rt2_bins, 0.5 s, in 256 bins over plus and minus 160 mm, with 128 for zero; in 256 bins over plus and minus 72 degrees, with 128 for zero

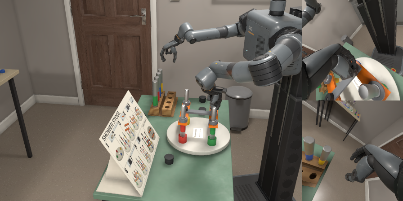R 430 -521 234, 0 -1 -100, 86 -51 0, 49, tips 17 14 124, 26 79 124, 6 80 125, -13 41 67. L 319 46 180, 0 0 -100, 63 78 0, 22, tips 16 -26 123, 25 -64 125, 6 -66 124, -14 -43 56. Base. Camera 800 1314 916, -12 -88 -46, -99 15 -3

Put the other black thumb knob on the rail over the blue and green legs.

0 128 128 128 128 128 128 125 128 128 128 128 128 128 128 128 128 128 128 128 128 129 127 128 127 117 238 128 128 128 128 128 128 128 128 128 128 128 128 128 128 128
